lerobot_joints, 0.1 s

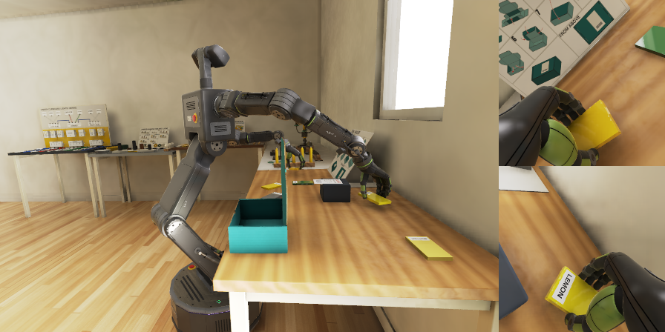R joints 63 87 -101 63 132 -23 -35, 379 -686 46, -2 1 -100, 97 -24 -2, 53, tips 15 16 124, 21 84 126, 4 84 126, -12 83 122, -27 78 109. L joints 53 7 -63 70 49 -57 -1, 543 -76 49, 0 0 -100, -61 80 0, 53, tips 15 -14 124, 21 -82 125, 4 -82 125, -12 -79 121, -27 -78 109. Torso joints 444. Base. Camera -532 -1246 360, 53 83 -18, 84 -54 -4
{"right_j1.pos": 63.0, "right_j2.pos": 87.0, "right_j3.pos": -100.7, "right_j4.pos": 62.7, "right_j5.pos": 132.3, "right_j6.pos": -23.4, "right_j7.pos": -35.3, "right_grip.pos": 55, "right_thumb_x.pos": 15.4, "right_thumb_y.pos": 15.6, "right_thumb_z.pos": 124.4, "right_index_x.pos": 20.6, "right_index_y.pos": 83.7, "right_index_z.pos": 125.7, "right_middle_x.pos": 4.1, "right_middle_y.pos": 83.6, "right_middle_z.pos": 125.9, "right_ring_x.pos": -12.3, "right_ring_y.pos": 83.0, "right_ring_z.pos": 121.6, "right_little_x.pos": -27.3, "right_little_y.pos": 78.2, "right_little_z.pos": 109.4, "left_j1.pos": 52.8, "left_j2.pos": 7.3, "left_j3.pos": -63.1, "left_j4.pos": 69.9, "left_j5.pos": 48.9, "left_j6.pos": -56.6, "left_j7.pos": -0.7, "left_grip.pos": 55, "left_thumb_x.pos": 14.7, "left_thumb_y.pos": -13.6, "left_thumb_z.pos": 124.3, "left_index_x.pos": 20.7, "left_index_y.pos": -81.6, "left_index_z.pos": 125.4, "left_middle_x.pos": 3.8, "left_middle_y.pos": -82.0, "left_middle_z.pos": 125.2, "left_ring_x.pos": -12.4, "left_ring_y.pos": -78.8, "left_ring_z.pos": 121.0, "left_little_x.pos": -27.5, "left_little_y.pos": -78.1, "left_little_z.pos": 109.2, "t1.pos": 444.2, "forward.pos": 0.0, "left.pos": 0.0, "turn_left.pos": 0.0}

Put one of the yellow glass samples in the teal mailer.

{"right_j1.pos": 63.0, "right_j2.pos": 87.1, "right_j3.pos": -100.5, "right_j4.pos": 62.6, "right_j5.pos": 132.3, "right_j6.pos": -23.7, "right_j7.pos": -35.4, "right_grip.pos": 40, "right_thumb_x.pos": 16.0, "right_thumb_y.pos": 31.0, "right_thumb_z.pos": 121.5, "right_index_x.pos": 20.3, "right_index_y.pos": 74.4, "right_index_z.pos": 125.3, "right_middle_x.pos": 4.3, "right_middle_y.pos": 76.1, "right_middle_z.pos": 124.9, "right_ring_x.pos": -12.3, "right_ring_y.pos": 81.0, "right_ring_z.pos": 121.6, "right_little_x.pos": -28.0, "right_little_y.pos": 78.2, "right_little_z.pos": 109.3, "left_j1.pos": 52.9, "left_j2.pos": 7.2, "left_j3.pos": -63.1, "left_j4.pos": 69.9, "left_j5.pos": 48.9, "left_j6.pos": -56.6, "left_j7.pos": -0.7, "left_grip.pos": 40, "left_thumb_x.pos": 15.5, "left_thumb_y.pos": -30.5, "left_thumb_z.pos": 121.7, "left_index_x.pos": 21.2, "left_index_y.pos": -70.8, "left_index_z.pos": 124.7, "left_middle_x.pos": 3.9, "left_middle_y.pos": -77.0, "left_middle_z.pos": 124.3, "left_ring_x.pos": -12.4, "left_ring_y.pos": -77.4, "left_ring_z.pos": 120.9, "left_little_x.pos": -27.5, "left_little_y.pos": -77.9, "left_little_z.pos": 109.2, "t1.pos": 444.2, "forward.pos": -0.1, "left.pos": -0.1, "turn_left.pos": 0.0}
